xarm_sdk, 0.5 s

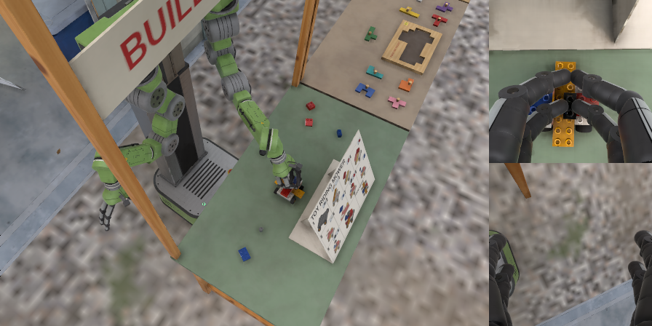R 158 -502 143, 20 -28 -94, -20 -95 24, 126, tips 18 -74 147, 18 74 147, -18 74 147, -18 -74 147. L 582 -5 98, 51 3 -86, 5 -100 0, 0, tips 18 6 146, 18 -7 146, -18 -9 146, -18 9 146. Base. Camera 801 -612 1387, -29 39 -87, 80 60 0
right.set_servo_cartesian([158.0, -502.2, 143.3, 165.4, -14.3, -8.5])
right.set_gripper_position(850)
right.move_thumb(18.4, -73.8, 146.7)
right.move_index(18.4, 73.7, 146.7)
right.move_middle(-18.4, 73.7, 146.7)
right.move_ring(-18.4, -73.7, 146.7)
left.set_servo_cartesian([581.6, -5.0, 98.2, 179.9, -30.7, 3.1])
left.set_gripper_position(0)
left.move_thumb(18.4, 6.4, 146.0)
left.move_index(18.4, -6.8, 146.3)
left.move_middle(-18.4, -9.5, 146.3)
left.move_ring(-18.4, 9.4, 146.4)
base.move(0.0, 0.0, 0.0)

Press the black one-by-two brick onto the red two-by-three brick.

right.set_servo_cartesian([158.4, -502.3, 143.3, 165.3, -14.3, -8.5])
left.set_servo_cartesian([581.6, -4.7, 102.9, 179.9, -30.7, 3.1])
left.set_gripper_position(116)
left.move_thumb(18.4, 16.1, 146.0)
left.move_index(18.4, -16.1, 146.1)
left.move_middle(-18.4, -15.3, 146.5)
left.move_ring(-18.4, 14.6, 146.4)
